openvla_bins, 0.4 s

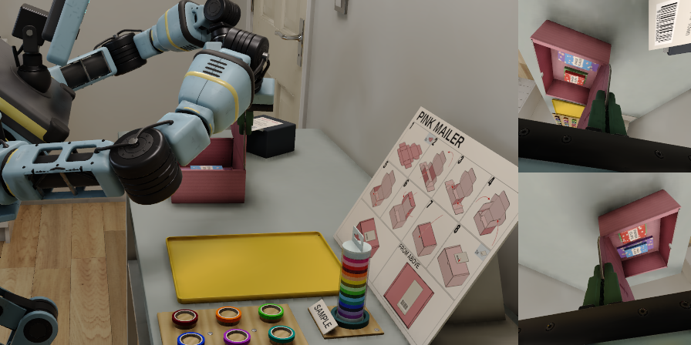R -28 -91 1536, -1 63 78, -100 -5 3, 2. L -67 -193 1816, 11 97 -21, 96 -5 27, 2. Base. Camera 599, 5 -94 -33

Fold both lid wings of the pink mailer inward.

116 127 130 126 201 150 0 116 130 122 131 55 101 1 128 128 128
